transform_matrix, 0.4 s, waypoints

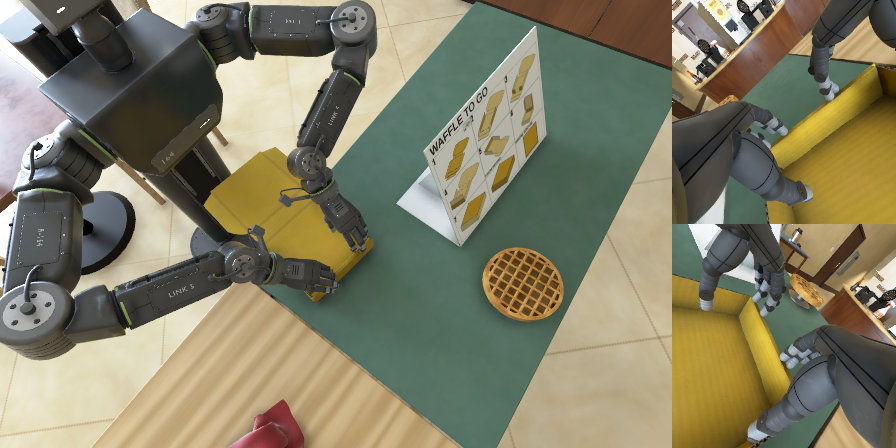R 529 -60 62, 9 14 -99, 83 54 15, 71, tips 14 -10 104, 17 76 107, 5 73 106, -10 90 102, -24 88 86. L 528 48 65, 13 -9 -99, -98 16 -15, 69, tips 12 -3 105, 18 -77 105, 5 -92 105, -11 -74 103, -23 -78 90. Base. Camera 751 -170 826, -31 28 -91, 79 60 -8
right matrix: -0.556 0.827 0.087 0.529 0.828 0.542 0.142 -0.060 0.070 0.150 -0.986 0.062; gripper: 0.071; thumb: 0.014 -0.010 0.104; index: 0.017 0.076 0.107; middle: 0.005 0.073 0.106; ring: -0.010 0.090 0.102; little: -0.024 0.088 0.086
left matrix: -0.167 -0.977 0.135 0.528 -0.984 0.156 -0.088 0.048 0.065 -0.147 -0.987 0.065; gripper: 0.069; thumb: 0.012 -0.003 0.105; index: 0.018 -0.077 0.105; middle: 0.005 -0.092 0.105; ring: -0.011 -0.074 0.103; little: -0.023 -0.078 0.090
base: 0.000 0.000 0.000

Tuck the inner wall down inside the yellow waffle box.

right matrix: -0.559 0.826 0.077 0.502 0.826 0.547 0.135 -0.064 0.070 0.139 -0.988 0.062; gripper: 0.081; thumb: 0.013 -0.010 0.103; index: 0.018 0.088 0.105; middle: 0.004 0.089 0.106; little: -0.023 0.089 0.086
left matrix: -0.173 -0.977 0.127 0.493 -0.983 0.163 -0.090 0.045 0.068 -0.140 -0.988 0.064; gripper: 0.081; thumb: 0.012 0.011 0.104; index: 0.018 -0.088 0.104; middle: 0.004 -0.090 0.105; ring: -0.011 -0.090 0.102; little: -0.023 -0.088 0.086
